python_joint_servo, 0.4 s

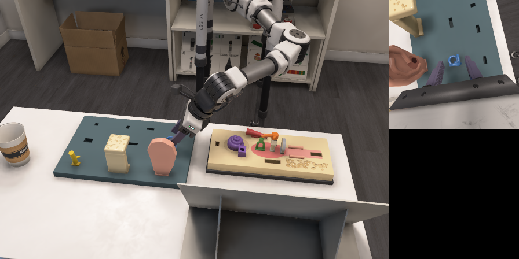R joints -36 84 84 78 71 73 52, 844 -151 74, 0 -56 -83, -100 0 0, 50. Torso joints 520. Base. Camera 1654 15 813, -75 -10 -65, -13 99 0
arm.servo_j([-0.630, 1.459, 1.462, 1.354, 1.239, 1.268, 0.909])
arm.gripper.move(0.050)
torso.move(0.520)
base.move(0.000, 0.000, 0.000)

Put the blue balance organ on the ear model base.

arm.servo_j([-0.630, 1.425, 1.483, 1.346, 1.256, 1.245, 0.937])
